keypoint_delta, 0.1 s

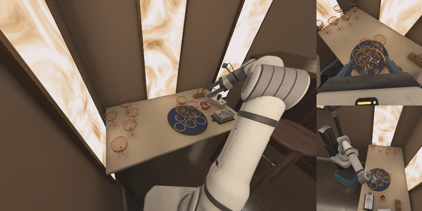R 331 379 598, -61 76 23, 36 1 93, 88. Base. Head 3 40. Camera 662, 0 64 77, 100 0 0

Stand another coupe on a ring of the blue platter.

R507549504502501507502500497 B500500500
